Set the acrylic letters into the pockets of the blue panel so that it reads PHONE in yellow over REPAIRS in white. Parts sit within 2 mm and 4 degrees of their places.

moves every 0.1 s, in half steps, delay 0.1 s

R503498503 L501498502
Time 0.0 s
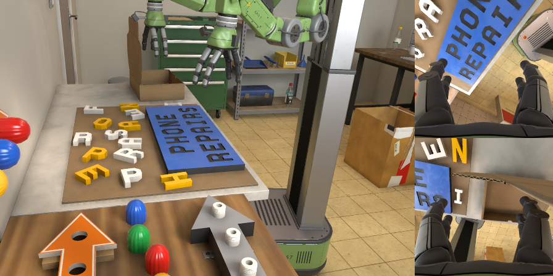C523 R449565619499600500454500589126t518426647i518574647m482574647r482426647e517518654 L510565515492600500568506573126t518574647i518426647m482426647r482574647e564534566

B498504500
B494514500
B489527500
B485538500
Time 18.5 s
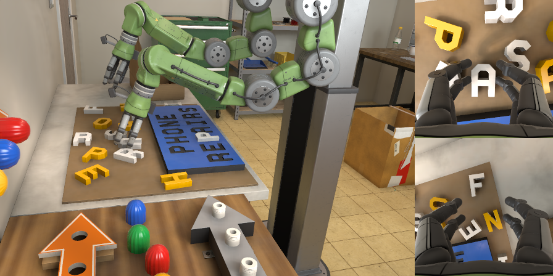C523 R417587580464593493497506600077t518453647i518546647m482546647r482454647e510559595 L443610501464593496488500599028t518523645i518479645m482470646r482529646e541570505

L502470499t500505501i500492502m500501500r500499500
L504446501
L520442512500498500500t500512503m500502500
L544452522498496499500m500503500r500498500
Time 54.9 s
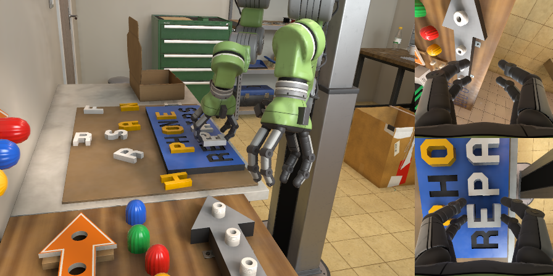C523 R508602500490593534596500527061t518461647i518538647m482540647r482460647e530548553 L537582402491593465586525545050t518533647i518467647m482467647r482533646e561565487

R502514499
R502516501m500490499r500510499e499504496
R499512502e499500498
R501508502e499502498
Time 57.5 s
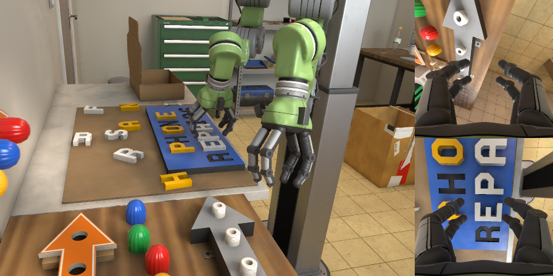C523 R502597498489597523594503535071t518457647i518544647m482544647r482457647e528546560 L537583402491593465586525545050t518533647i518467647m482467647r482533646e561565486

R395494483463454506500t500505500i500495500m500495500r500504500
R391494480474454511500t500507500i500489499m500489499r500511499
R392494476487454515500t500519497i500473494m500473494r500527494
R393494474500454516500t500503500i500496500m500496500r500503500
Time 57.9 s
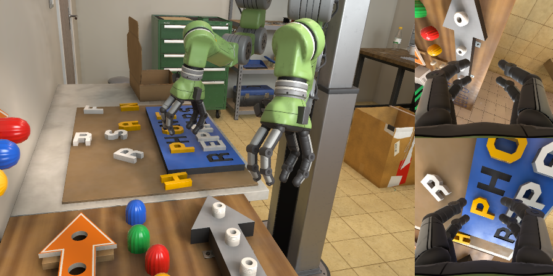C523 R479596493482598495577517562051t518466646i518532646m482532646r482468646e522551563 L536582403491593465586525545050t518533647i518467647m482467647r482533646e561566486

R393496472514456518500t500494501i500510502m500510502r500490502
R396502471526458520500i500515503m500515503
R404516471534464518500
R418530473537470515500r500497500
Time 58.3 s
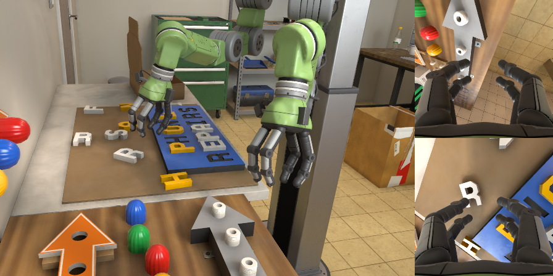C523 R456597487472596500551515584055t518464647i518535647m482535647r482465647e511544551 L537582402491593465586525545050t518533647i518467647m482467647r482533646e561566486

R445532483530480510500
R471526492519488507500e478486459 Le501498498
R490514499509494505500
hold
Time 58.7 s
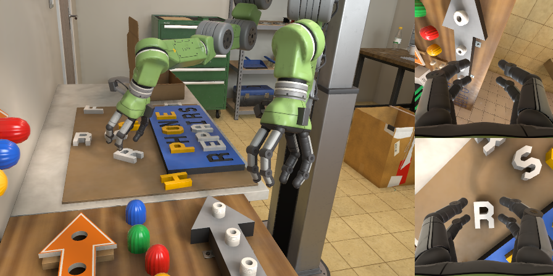C523 R445603483465593515540500592057t518464647i518536647m482536647r482464647e506539541 L536583402491593465586525545050t518533647i518467647m482467647r482533646e561565487

R501496502
hold
R502502501
R501514502
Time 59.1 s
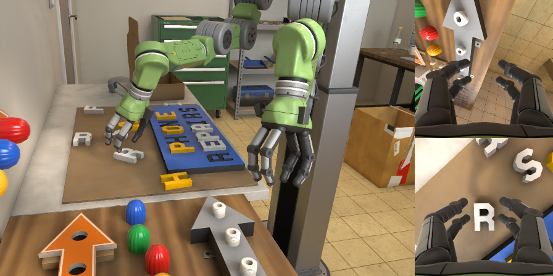C523 R445603483465592515539500592057t518464647i518536647m482536647r482464647e506539541 L537582402491593465586525545050t518533647i518467647m482467647r482533646e561565486

R501528502
R501530504
R501524504t500503500i500497500m500497500r500503500
R501512502t500505500i500495500m500495500r500505500
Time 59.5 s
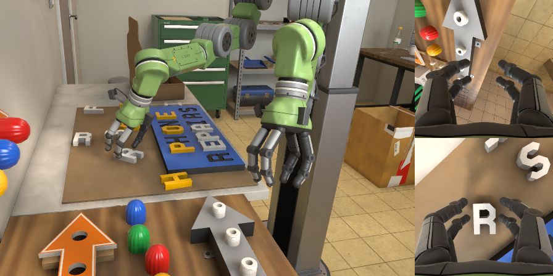C523 R445609484465592515539500592056t518464647i518536647m482536647r482464647e506541540 L537582402491593465586525545050t518533647i518467647m482467647r482533646e561565486

Rt500505500i500495500m500495500r500505500
Rt500505500i500495500m500495500r500505500
Rt500508498i500488497m500488497r500511497
Rt500517495i500476493m500476493r500524493
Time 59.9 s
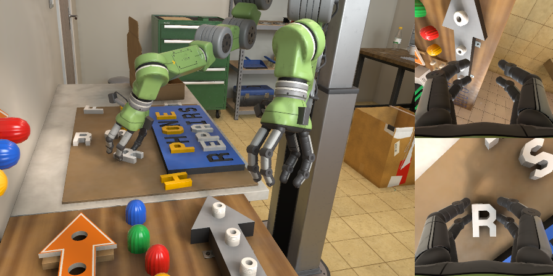C523 R445610483465592515539500592044t518470647i518530647m482531647r482469647e506542540 L537582402491593465586525545050t518533647i518467647m482467647r482533646e561565486

R501494502t500499500i500501500m500498500r500502500
R501470502t500494502
R504446507
R513442522500496500500i500505501r500503500
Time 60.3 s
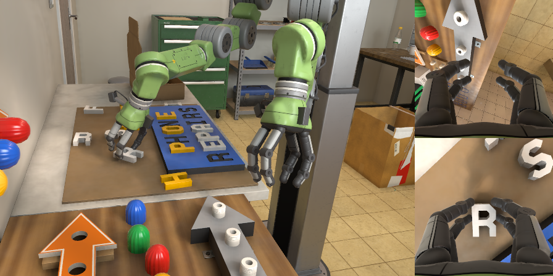C523 R445604483464592515539500592039t518472646i518527646m482531647r482469647e506540541 L536582402491593465586525545050t518533647i518467647m482467647r482533646e561565486

R523452544500490500500m500497499
R535472568500484500500
R544490587500480500500m500496499r500504499
R551500601502476499500r500505499
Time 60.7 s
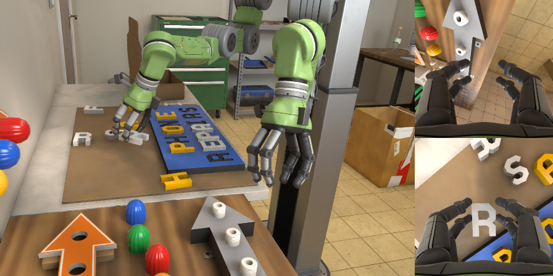C523 R450598493463592511530501595041t518471647i518528646m482530647r482469647e515546556 L537582402491593465586525545050t518533647i518467647m482467647r482533646e561565486

R553500608502474499500
R556500611502474499500m500495499r500505499
R559502616502474501500
R560502619502472501500r500506499
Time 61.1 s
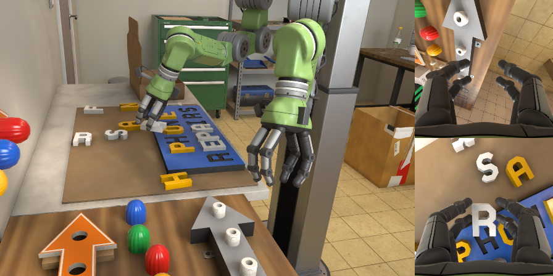C523 R462598516462592503512501599041t518471647i518528646m482530647r482470647e529552582 L537582402491593465586525545050t518533647i518467647m482467647r482533646e561565486

R562500619502472499500
R562502619502472499500m500494499
R560502619502472499500r500506498
R558504612502474499500r500507498
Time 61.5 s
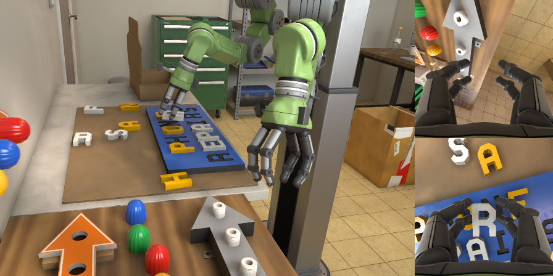C523 R474598540461592495490501600041t518471647i518528646m482530647r482470647e546556607 L537582402491593465586525545050t518533647i518467647m482467647r482533646e561565486

R553508600502476499500m500493499
R542516580502480501500
R527522553502488499500r500507499
R513518527502494499500m500492499
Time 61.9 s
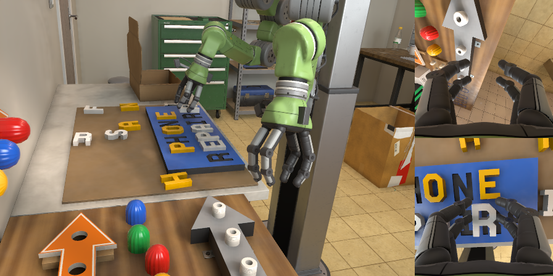C523 R484600559462592489474501597041t518471647i518528646m482530647r482470646e559563620 L537582402491593465586525545050t518533647i518467647m482467647r482533646e561565486

R506510510
Rr500508499
R501500502m500492498
Rm500491498
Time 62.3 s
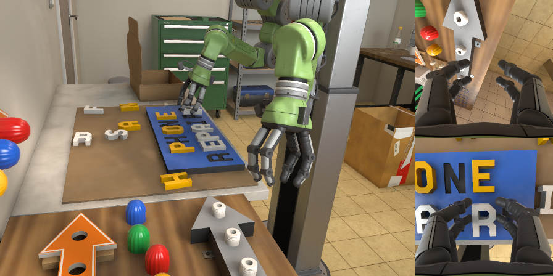C523 R485602561463592489473500596041t518471647i518528646m482530647r482470647e561564620 L537582402491593465586525545050t518533647i518467647m482467647r482533646e561565486

hold
Rr500509498
R500500500
R500508500501500496500m500491498e494510492
